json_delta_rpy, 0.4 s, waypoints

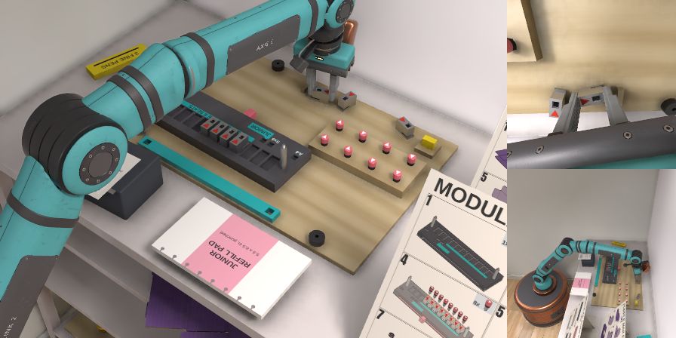R 996 -187 855, 7 1 -100, -14 99 0, 34. Camera -62 -721 1820, 59 39 -71, 55 -84 -1

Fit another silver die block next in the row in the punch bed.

{"arm": {"position": {"x": 0.0, "y": 0.0, "z": 6.0}, "rotation": {"roll": -0.1, "pitch": 0.4, "yaw": 0.0}, "grip": 0.24}}
